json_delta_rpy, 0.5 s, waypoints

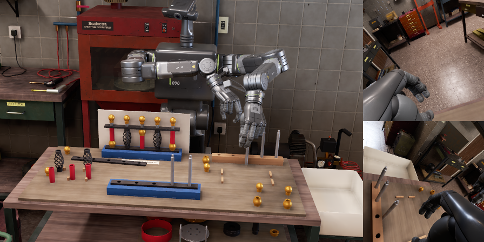R 405 208 1103, 6 7 -100, 64 76 9, 43, tips 15 18 125, 23 76 126, 6 76 125, -10 40 66, -21 39 59. L 702 241 1126, 11 -21 -97, -98 -16 -8, 23, tips 15 -28 124, 23 -66 125, 6 -65 125, -10 -40 66, -22 -39 60. Base. Camera 2189 118 1755, -93 -6 -35, -7 100 3

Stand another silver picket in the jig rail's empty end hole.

{"right": {"position": {"x": -12.1, "y": 77.7, "z": -33.1}, "rotation": {"roll": 0.4, "pitch": -0.3, "yaw": 0.0}, "thumb": {"thumb_x": 0.1, "thumb_y": -0.2, "thumb_z": 0.0}, "index": {"index_x": 0.0, "index_y": 0.1, "index_z": 0.0}, "middle": {"middle_x": 0.0, "middle_y": -0.1, "middle_z": -0.1}, "ring": {"ring_x": -0.1, "ring_y": 0.3, "ring_z": -0.4}, "little": {"little_x": 0.1, "little_y": 0.7, "little_z": -0.8}}, "left": {"position": {"x": 11.1, "y": 70.7, "z": -31.5}, "rotation": {"roll": -3.3, "pitch": 1.1, "yaw": 11.4}, "thumb": {"thumb_x": 0.0, "thumb_y": -0.1, "thumb_z": 0.0}, "index": {"index_x": 0.0, "index_y": -0.2, "index_z": 0.0}, "middle": {"middle_x": 0.0, "middle_y": -0.1, "middle_z": 0.0}, "ring": {"ring_x": -0.1, "ring_y": 0.3, "ring_z": -0.4}, "little": {"little_x": 0.1, "little_y": 0.0, "little_z": 0.2}}, "base": {"forward": 0.0, "left": -0.1, "turn_left": 0.0}}
